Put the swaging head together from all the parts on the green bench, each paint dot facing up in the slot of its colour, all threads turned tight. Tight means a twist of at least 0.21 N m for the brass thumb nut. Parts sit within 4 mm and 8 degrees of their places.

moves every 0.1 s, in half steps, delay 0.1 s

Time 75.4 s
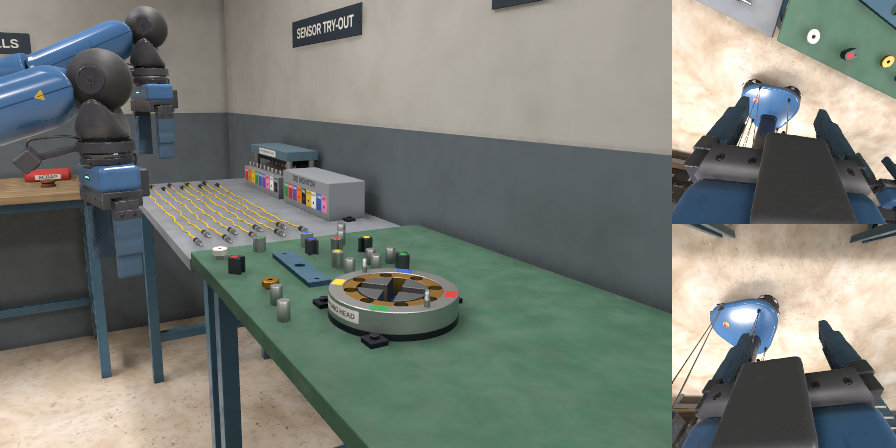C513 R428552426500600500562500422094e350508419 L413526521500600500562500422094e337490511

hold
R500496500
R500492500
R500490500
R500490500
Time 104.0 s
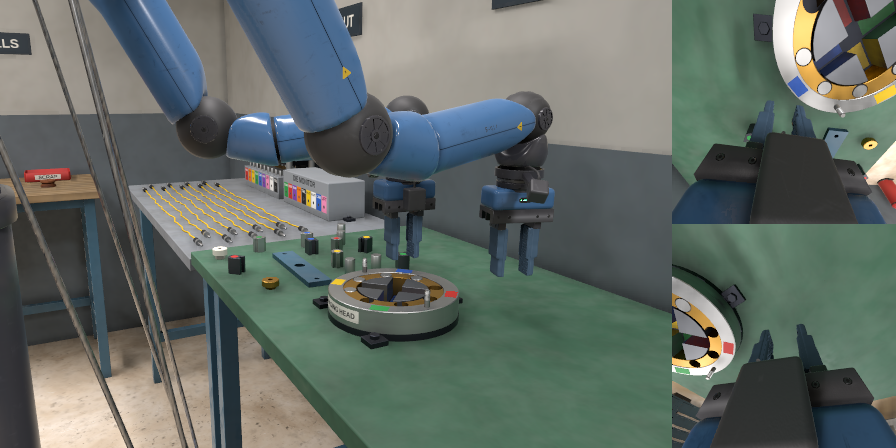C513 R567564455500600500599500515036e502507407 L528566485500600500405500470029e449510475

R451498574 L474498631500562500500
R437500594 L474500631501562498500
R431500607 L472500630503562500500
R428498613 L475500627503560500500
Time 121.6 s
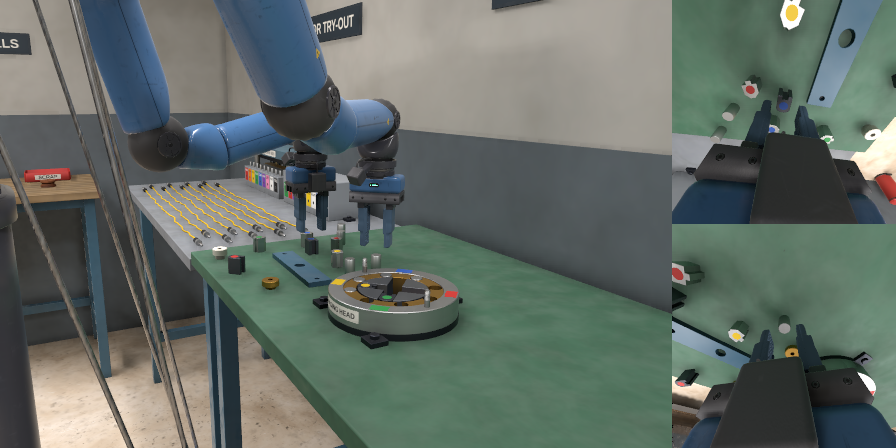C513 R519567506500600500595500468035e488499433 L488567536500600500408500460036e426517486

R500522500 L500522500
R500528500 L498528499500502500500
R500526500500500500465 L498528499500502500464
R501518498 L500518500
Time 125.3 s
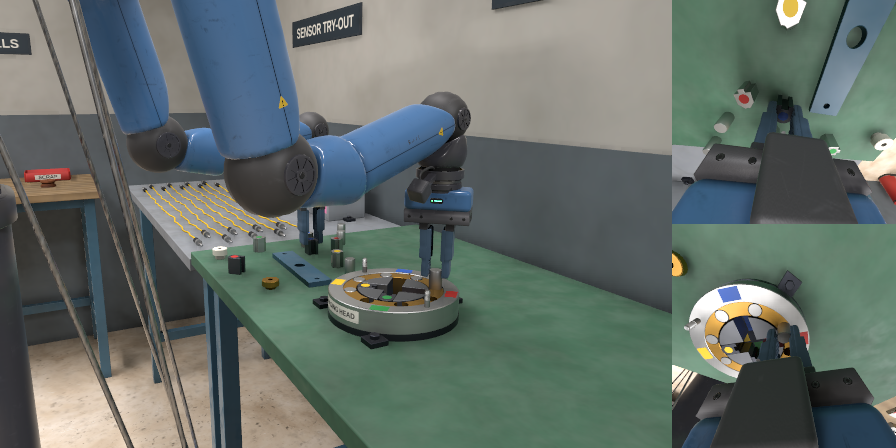C513 R538565453500600500595500468019e482517397 L488574536500600500408500461022e425517486

R500518500
R500512500
R500506500
hold
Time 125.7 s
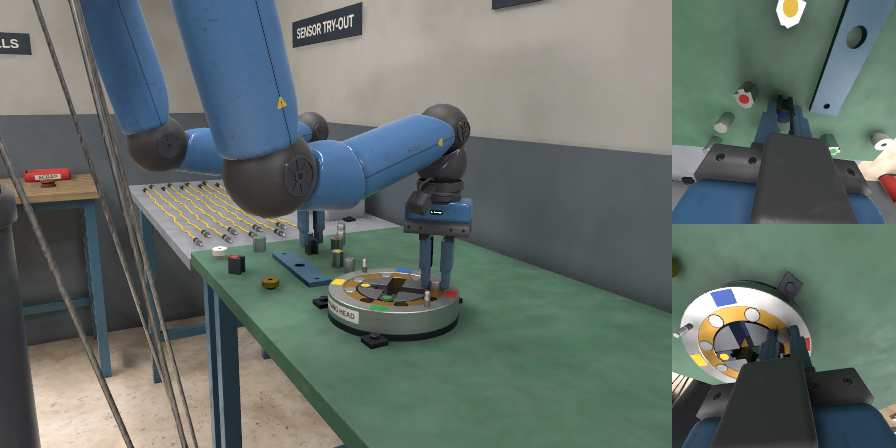C513 R538568453500600500595500468019e482517397 L488574536500600500408500461022e425517486

hold
R498498499500500500510 L508478494500502500500
L520456483500506500500
L544436461500514500500
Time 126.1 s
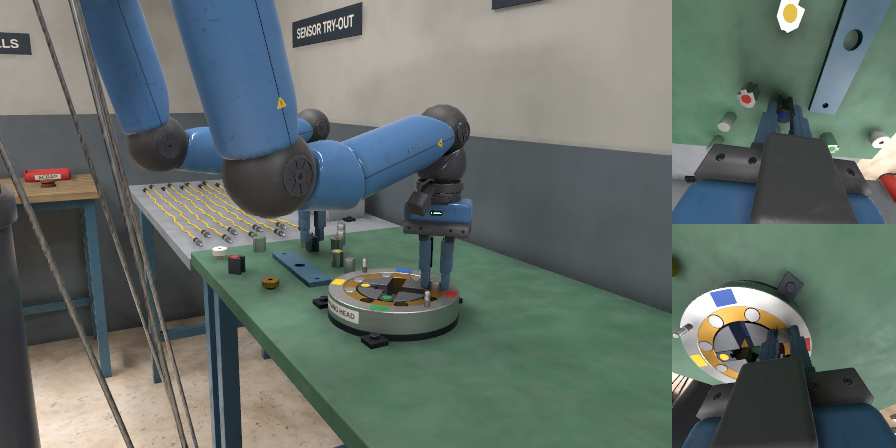C513 R538568453500600500595500468019e482517396 L489570535500600500407500463022e426517486

R500496500 L568428437500522500500
R504484493 L582448415500528500500
R510472482 L584480401500530500500
R523478462 L576496394500532500500
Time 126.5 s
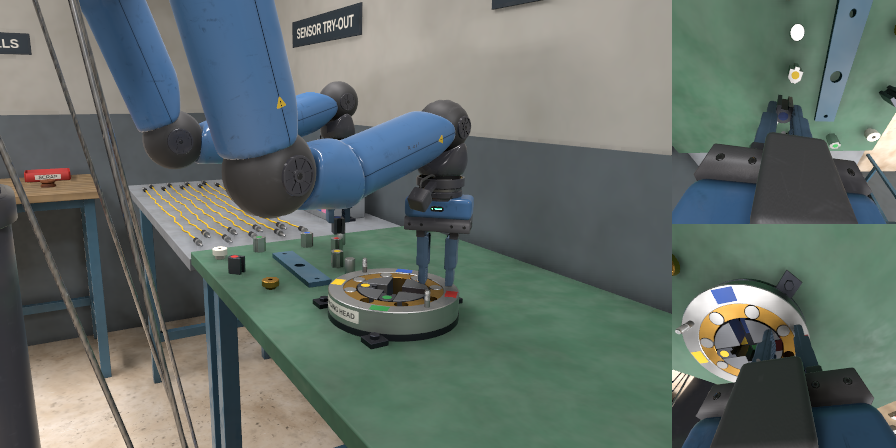C513 R538566452500600500595500468029e482517396 L504559520500600501402500479022e433515485

R534488442500500500505 L569498390498532499500
R539496433 L559498384498532499500
R538498435 L550500379498532499500
R525500453 L540500375498532499500
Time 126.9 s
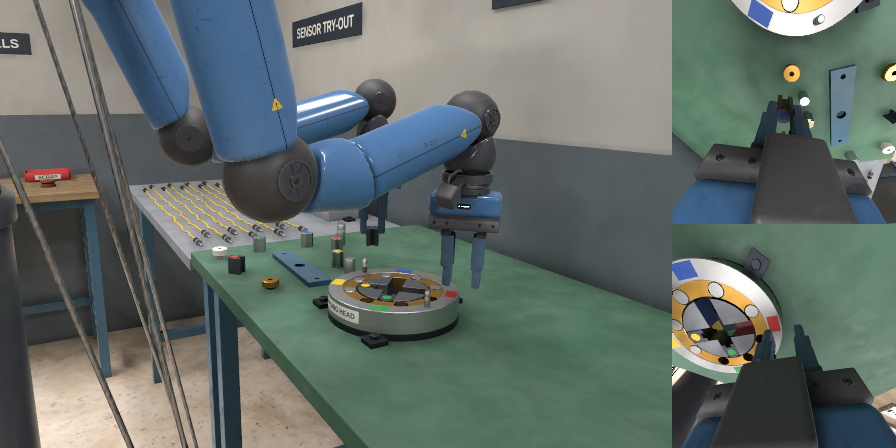C513 R546564440500600500595500469034e482517393 L518559495500600501400500504022e440513479

R514500475 L530500375500530500500
R505500491 L520506382500528500500
L513510397497524500500
L504512429497516500500
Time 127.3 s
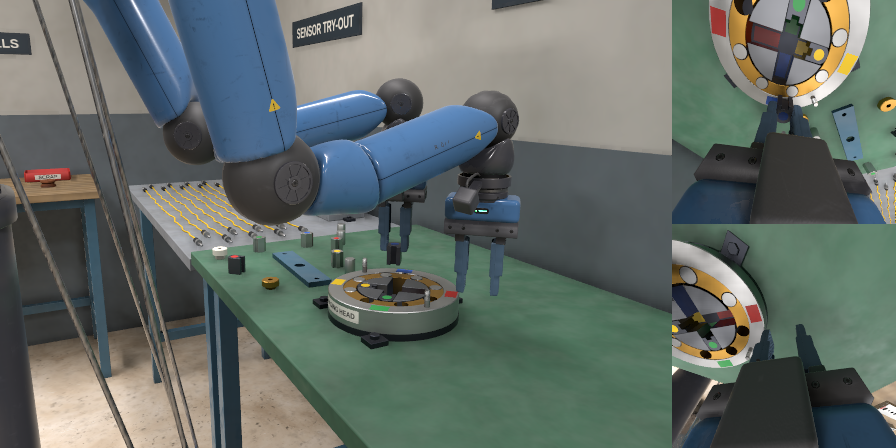C513 R549564435500600500595500469034e483517391 L524559469500600501403500526022e445512471

L500512463498508499500
L499508486500504500500
hold
hold
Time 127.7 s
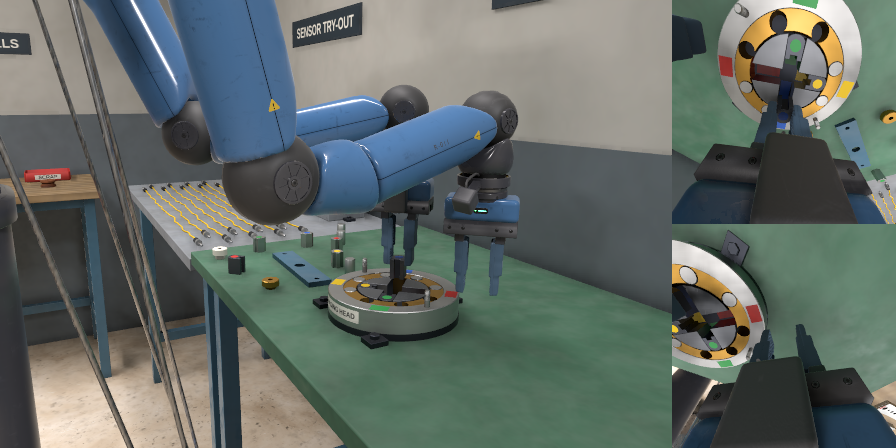C513 R549564435500600500595500469034e483517391 L525562461500600500405500532022e445512468

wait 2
L500502500
L500506500
L500510500
L500516500
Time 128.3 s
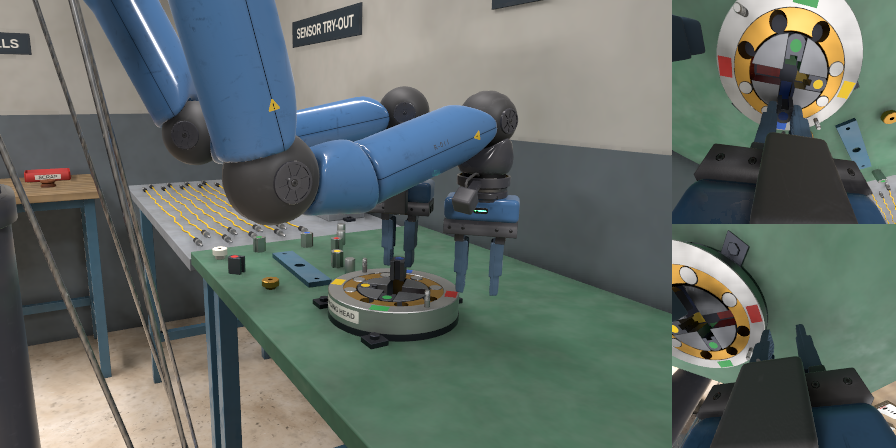C513 R549564435500600500595500469034e483517391 L525562461500600500405500532022e446512468

L500520503
L500522503
L502518501
L500512500
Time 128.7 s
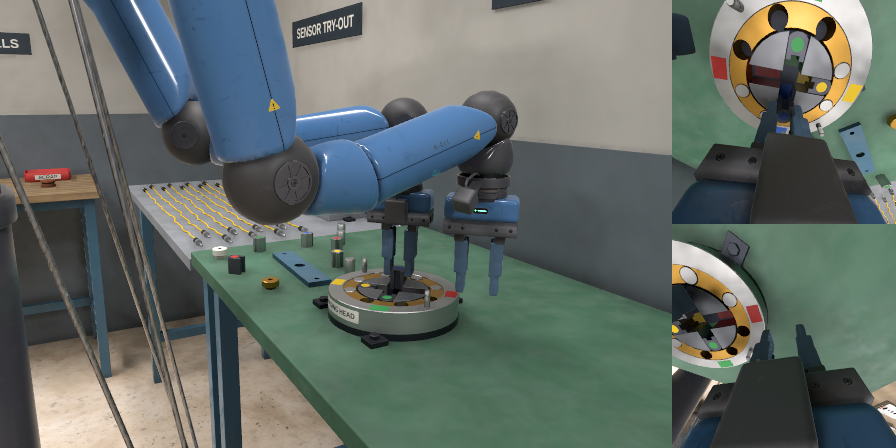C513 R549564435500600500595500469034e483517391 L525567462500600500405500532022e445512468

hold
hold
hold
L500500500500500500510
hold
